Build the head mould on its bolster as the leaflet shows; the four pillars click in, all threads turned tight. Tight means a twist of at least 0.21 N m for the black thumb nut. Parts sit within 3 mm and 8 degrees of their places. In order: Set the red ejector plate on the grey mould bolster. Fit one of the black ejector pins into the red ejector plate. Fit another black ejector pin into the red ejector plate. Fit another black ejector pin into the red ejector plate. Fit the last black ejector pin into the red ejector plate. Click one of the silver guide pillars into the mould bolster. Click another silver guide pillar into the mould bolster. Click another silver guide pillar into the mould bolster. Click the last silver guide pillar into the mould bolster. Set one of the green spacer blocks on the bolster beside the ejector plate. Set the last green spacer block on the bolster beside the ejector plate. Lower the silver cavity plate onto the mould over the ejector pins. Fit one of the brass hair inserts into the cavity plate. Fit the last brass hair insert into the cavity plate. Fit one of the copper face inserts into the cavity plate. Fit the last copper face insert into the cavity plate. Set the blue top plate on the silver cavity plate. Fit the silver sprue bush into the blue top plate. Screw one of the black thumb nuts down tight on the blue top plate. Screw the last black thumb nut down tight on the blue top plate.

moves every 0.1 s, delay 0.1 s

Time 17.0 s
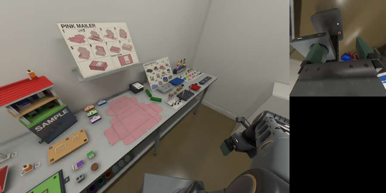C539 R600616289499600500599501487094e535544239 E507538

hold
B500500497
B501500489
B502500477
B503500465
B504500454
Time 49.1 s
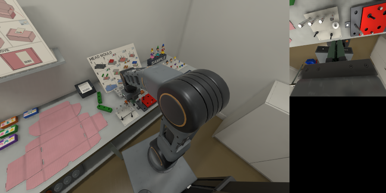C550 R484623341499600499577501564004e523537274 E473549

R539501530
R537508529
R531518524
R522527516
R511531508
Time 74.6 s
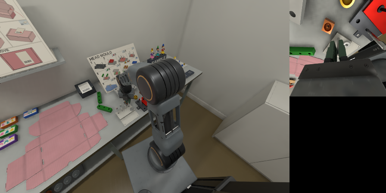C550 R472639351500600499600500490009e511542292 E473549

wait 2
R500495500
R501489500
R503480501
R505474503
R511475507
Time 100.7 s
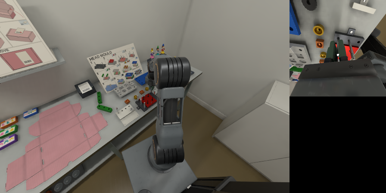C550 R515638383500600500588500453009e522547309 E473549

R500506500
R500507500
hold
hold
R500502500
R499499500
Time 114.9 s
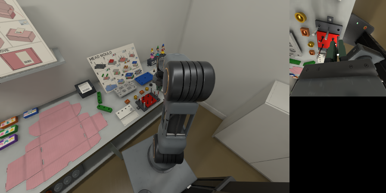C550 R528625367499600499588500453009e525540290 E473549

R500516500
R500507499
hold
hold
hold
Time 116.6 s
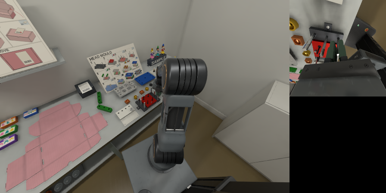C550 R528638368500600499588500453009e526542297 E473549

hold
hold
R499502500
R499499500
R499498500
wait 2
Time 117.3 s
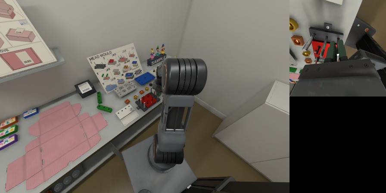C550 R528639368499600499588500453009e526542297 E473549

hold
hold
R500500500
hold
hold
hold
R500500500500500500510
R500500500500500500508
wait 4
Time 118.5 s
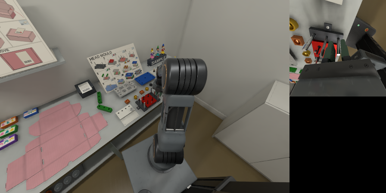C550 R528639368499600499588500453017e526542297 E473549

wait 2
R499492500
R499483500
R499472499
R498464500
R490465500501498500500
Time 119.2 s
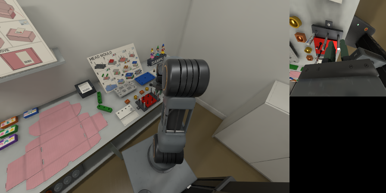C550 R528632368499600499588500453017e526541293 E473549

R479473500500496500500
R464484501500493500500
R452494502500490500520
R447502501500489500500
R446506502500489500500
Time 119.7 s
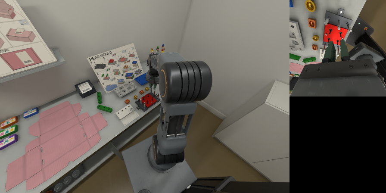C550 R513620368500600500593500462017e523540289 E473549

R445508502500489500500
R445509502500489501500
R446510501500488501500
R446510501500489500500
R445509502500489500500
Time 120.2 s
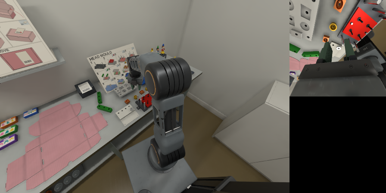C550 R484623369500600499599500483037e514542296 E473549

R446509502500489501500
R446509502500489501500
R446509502500488501500
R445510502500488501500
R445510501500489500500
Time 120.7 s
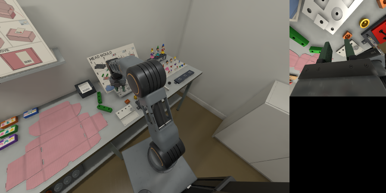C550 R454628370500600499600500504037e501549305 E473549

R446510502500489500500
R446509502500489501500
R446511502500489501500
R448513501501489501500
R457517502501491500500
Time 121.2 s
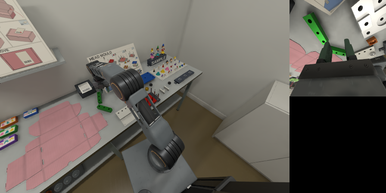C550 R425633370500600499597500525037e483564312 E473549

R468520502500493500500
R481519502500496501500
R492514501
R498506500
R500502500
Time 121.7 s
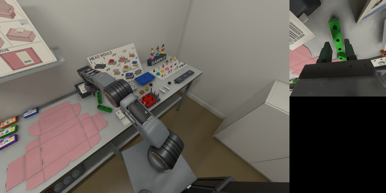C550 R410642371500600500594500535037e473578316 E473549

hold
hold
hold
R500504500
R501508500
R501512500
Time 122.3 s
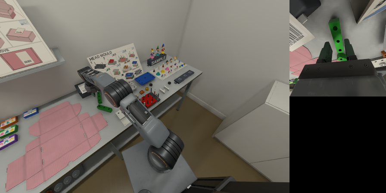C550 R410643371500600500594500535037e473578316 E473549

R501514500
R500512500499499500500
R500507500
R500503500500500500500
hold
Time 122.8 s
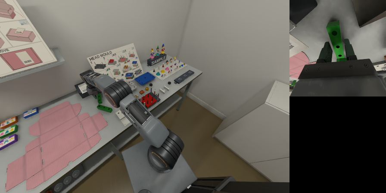C550 R410649371500600499593500536037e473580317 E473549

hold
R500499500500500500463
hold
hold
hold
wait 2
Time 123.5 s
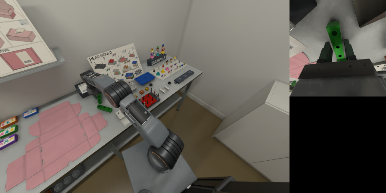C550 R410649370500600499594500535031e473580317 E473549

hold
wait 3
R501494500
R503487499
R511477498500499500500
R521471496500497500500
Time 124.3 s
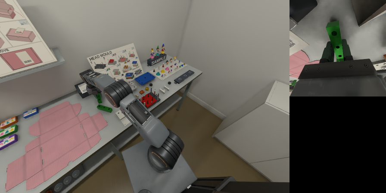C550 R411647370500600499594500535025e473579316 E473549

R533471493500496500500
R542476490500496500500
R546480490500495500500
R548483489500494499500
R548486489500495499500
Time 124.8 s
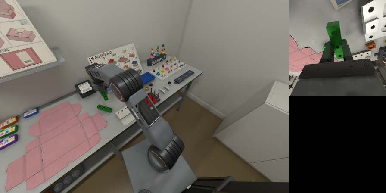C550 R429633366499600500591501542025e487559309 E473549

R549487489500495499500
R549487490499495500500
R549486490499494500500
R548486490500494499500
R548486489500495499500
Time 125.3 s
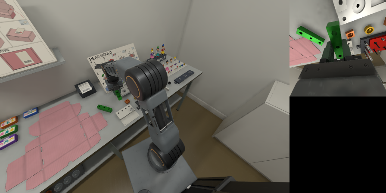C550 R455626360499600499586501551025e504546298 E473549

R549487489500495499500
R549487490500495499500
R548488490500495500500
R546491490499495500500
R539498491499495499500
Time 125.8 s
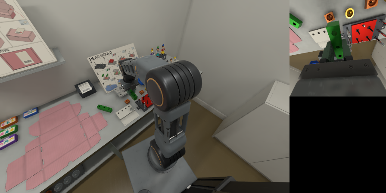C550 R481619355500600500581501559025e518539284 E473549

R530506494500496499500
R517509497
R507509499
R502505500
hold
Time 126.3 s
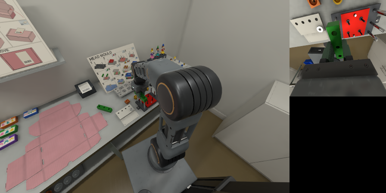C550 R494622352500600499577500563025e522538279 E473549

hold
hold
hold
R500501500
R499503500
R499504500
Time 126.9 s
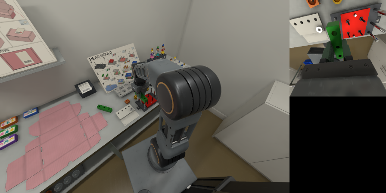C550 R495623352500600499577500563025e522538279 E473549

R500504500
R500504500
R500505500
R500505500
R500505500
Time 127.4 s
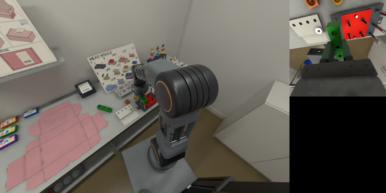C550 R494626352500600499577500563025e521538280 E473549

R500505500
R500505500
R500505500
R500503500
hold
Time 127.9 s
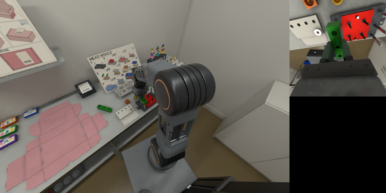C550 R494629352500600499577500563025e521538282 E473549

hold
R500504500
R500511500
R500520500
R500526500
R500526500
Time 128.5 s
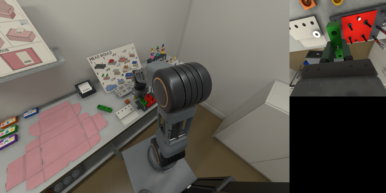C550 R494634352500600499577500563025e520539284 E473549

R500523500
R500516500
R500509500
R500503500
hold
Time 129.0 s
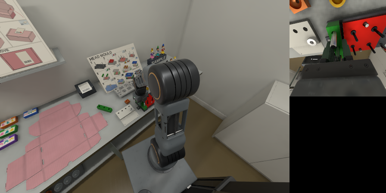C550 R494644352500600499577500563025e517540290 E473549

R500500500
hold
R500500500500500500510
R500500500500500499508
hold
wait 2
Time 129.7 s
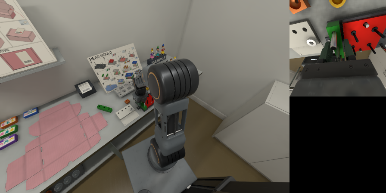C550 R494645352501600499577500563035e517540291 E473549

hold
hold
hold
R500494500
R500485500
R500471500
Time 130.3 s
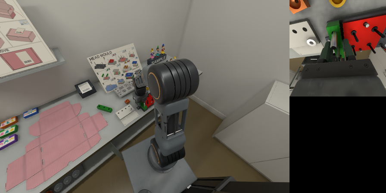C550 R494644351501600499577500563033e517540290 E473549

R499461500
R491459499500498501500
R480465498500495500504
R465477496499491500500
R454488495499489500500
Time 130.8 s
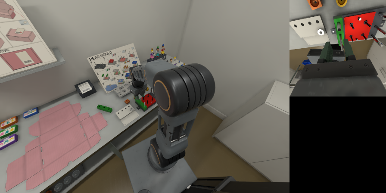C550 R490625351501600500575500566033e520538281 E473549

R448497494500487500500
R446503494500487501500
R445508494500487501500
R445511494500487501500
R446513493500487501500
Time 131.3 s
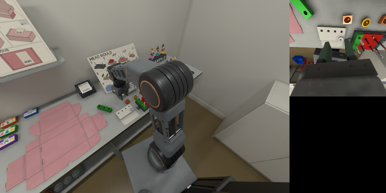C550 R463624348501600499558500581037e511540287 E473549

R447514494500487501500
R449518495500487501500
R452522495500488501500
R462526495500491501500
R473528497500494501500
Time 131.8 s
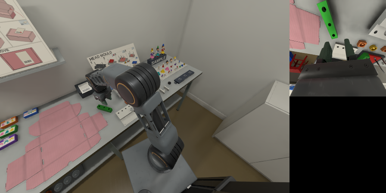C550 R435632345500600499537500593037e495548295 E473549

R486523499500496501500
R495516500
R499508500
hold
hold
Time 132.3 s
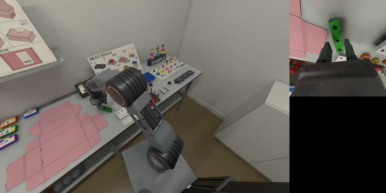C550 R427642344500600499531501595037e488553299 E473549

hold
hold
R500504500
R500508500
R500512500499500499500
R500513500
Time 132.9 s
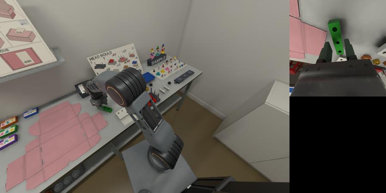C550 R427645344500600499531501595037e487553299 E473549

R500511501500500500500
R501508500
hold
hold
hold
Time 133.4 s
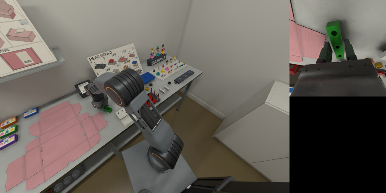C550 R428649344500600499531501595037e486555301 E473549

R499500500500500500463
hold
R500500500
hold
hold
hold
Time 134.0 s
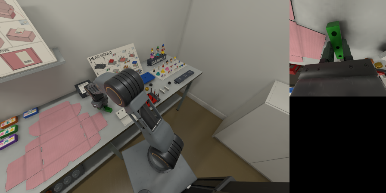C550 R427649344500600499531501595025e485555301 E473549

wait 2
R501493501
R502484501
R508473502500501500500
R515465505500503500500
R526462509500505500500
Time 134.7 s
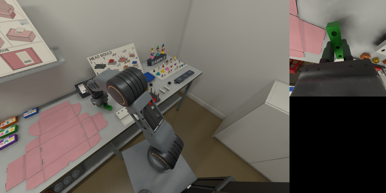C550 R430641344500600499532501595025e488553299 E473549

R535465511500506500500
R542472513500507500500
R545477514500508499500
R548481515500509499500
R549484516500509499500
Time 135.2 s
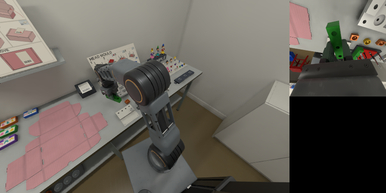C550 R450625351500600499544501590025e503544294 E473549

R550487516500508500500
R550489516500508500500
R550490516500509499500
R550492516500509499500
R550492516500509499500
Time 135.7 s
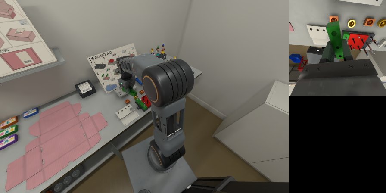C550 R477618360500600499558501581025e514540289 E473549

R551491517500509499500
R550492517500509500500
R550494516500509500500
R550498516500509499500
R548503516500508499500
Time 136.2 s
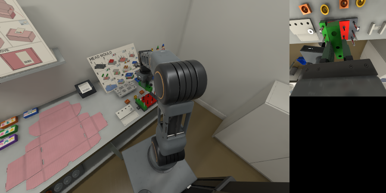C550 R505615368499600499571502570025e521540289 E473549

R539511514500507499500
R529518510501505500500
R515518506
R506513502500501499500
R501506500
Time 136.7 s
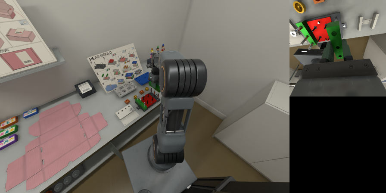C550 R520622373499600499577501564025e524541294 E473549

R500502500500500500500
hold
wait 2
R500500500
R500503500
R500504500
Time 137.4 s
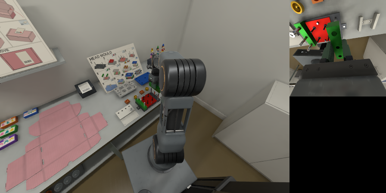C550 R521623373500600499577501563025e524541295 E473549

R500504500
R500504500
R500505500
R500505499
R500505499
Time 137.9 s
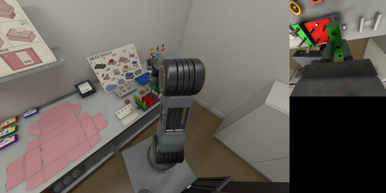C550 R521626374500600499577501563025e524542296 E473549

R500505500
R500505501
R500504500
R500502499
R500501500
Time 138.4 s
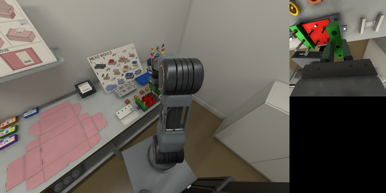C550 R521629373500600499577501563025e524542297 E473549

hold
hold
R500504500
R500511500
R500520500
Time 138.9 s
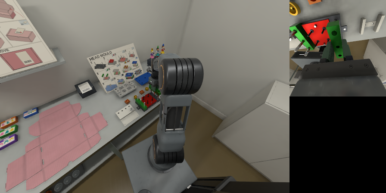C550 R521630374500600499577501563025e524542298 E473549

R500525499
R500526500
R500523500
R500516500
R500509500
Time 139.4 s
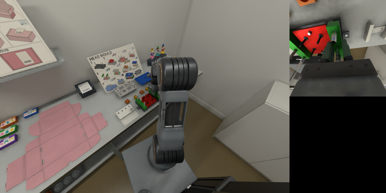C550 R521643373500600499577501563025e524545303 E473549

hold
hold
R500500500
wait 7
R500499500500500500510
R500500500500500500508
hold
hold
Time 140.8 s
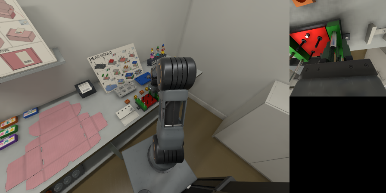C550 R521644373500600499577501563025e524545304 E473549

hold
hold
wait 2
R500495500500500500519
R500487500
R500473500
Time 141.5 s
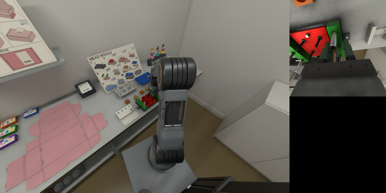C550 R521644373500600499577501563033e524545304 E473549

R498462500
R492458502498497499500
R485461504496494497500
R475471508495490495500
R467482510494487494500
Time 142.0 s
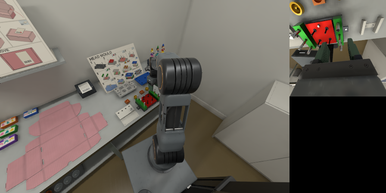C550 R517625374502600497575501567052e523542298 E473549

R462494512493485492500
R460501512493485492500
R461506512494485492500
R462509512495485491500
R462511512495485491500
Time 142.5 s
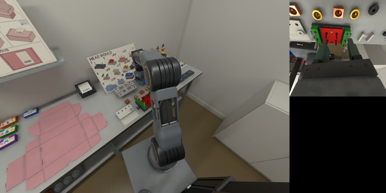C550 R497621380518598487554501584052e513549309 E473549

R462513512496485491500
R463513513496485491500
R463513513497485491500
R463515513498486491500
R465516512498486491500
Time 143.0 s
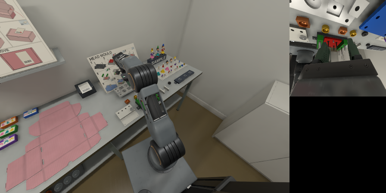C550 R477628387539591488528501596052e498562321 E473549

R471520510498488492500
R479522507499492494500
R488518504500496497500
R495513502501498499500
R499507501
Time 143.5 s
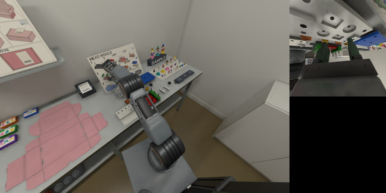C550 R463638392552585493511501599052e486578327 E473549

hold
hold
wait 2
R500501500500500500496
R500504500
R500506499
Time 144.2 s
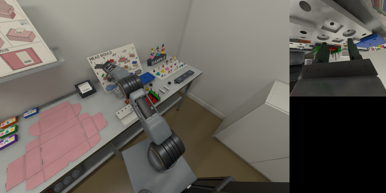C550 R463640392552585495510500600052e485579327 E473549

R500506499
R500505500
R500505500
R500505500
R500506500
